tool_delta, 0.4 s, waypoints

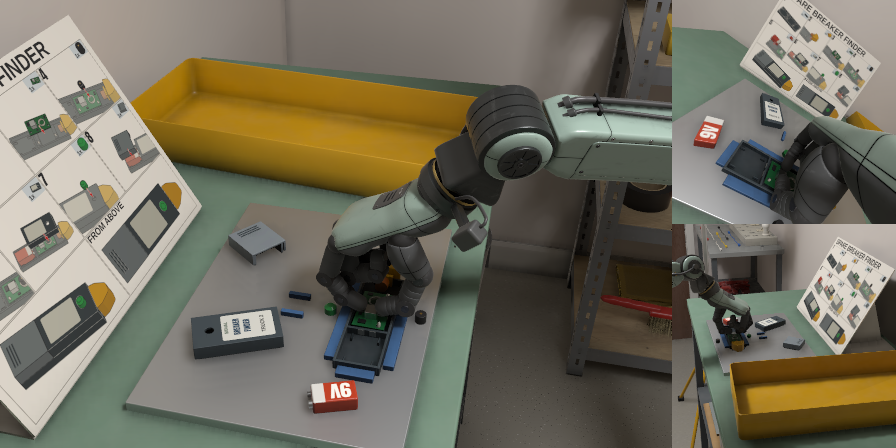R 36 572 671, -1 100 -3, -94 0 35, 1, tips 23 41 129, 24 68 131, 8 54 76, -14 52 68. Camera 600, 0 56 83, 100 0 0

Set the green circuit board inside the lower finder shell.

R500500501500500500503t500498500i500502500m500500500r500499501
